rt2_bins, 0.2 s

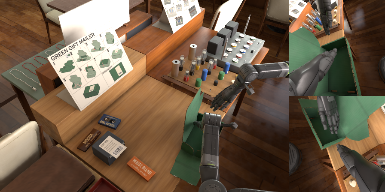R 475 -228 893, -31 -22 -92, 75 54 -38, 30, tips 56 104 74, 34 143 97, 4 154 102, -17 145 98, -40 123 86. L 498 23 848, -11 18 -98, -50 84 21, 30, tips 55 -104 74, 26 -142 100, 6 -156 99, -18 -145 98, -40 -123 85. Base. Camera 307 773 1858, 43 -56 -70, -79 -61 0

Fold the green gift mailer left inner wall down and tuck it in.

0 131 153 144 115 144 143 176 128 128 128 125 128 128 128 128 128 128 128 128 128 128 128 120 149 152 131 130 135 177 128 128 128 128 128 128 128 130 130 128 128 128 128 128 128 128 128 128
